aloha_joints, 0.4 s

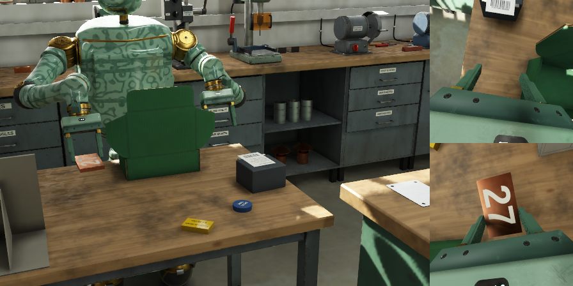R joints 77 32 -54 76 82 -100 61, 685 -246 130, 42 3 -91, 6 -100 0, 70. L joints 50 32 -29 116 88 -139 -90, 551 233 135, 45 1 -89, -3 -100 -3, 80. Torso joints 257. Base. Camera 2154 -379 644, -89 32 -32, 35 94 -2
[0.880, 0.557, -0.508, 2.020, 1.541, -2.423, -1.572, 0.73, 1.340, 0.560, -0.944, 1.334, 1.439, -1.754, 1.065, 0.63, 0.257, 0.000, 0.000, 0.000]

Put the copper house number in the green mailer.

[0.881, 0.558, -0.509, 2.021, 1.541, -2.424, -1.570, 0.73, 1.193, 0.887, -0.938, 1.898, 1.568, -1.858, 1.371, 0.54, 0.257, 0.000, 0.000, 0.000]
